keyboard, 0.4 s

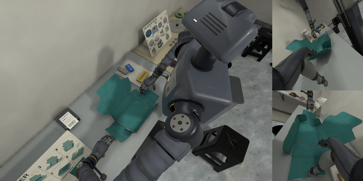R 166 1013 620, 0 95 -31, -87 -15 -47, 96, tips 15 -13 123, 21 105 124, 4 106 126, -13 107 122, -28 104 102. L -117 980 176, 16 94 30, -46 34 -82, 96, tips 15 12 123, 21 -105 125, 4 -106 125, -13 -107 122, -28 -104 102. Base. Camera 1077, 5 85 52, 100 -6 0

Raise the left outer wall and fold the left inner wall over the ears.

R> a9 f1 w38 k9 e12 l1 L> f4 s8 k2 q3 j1
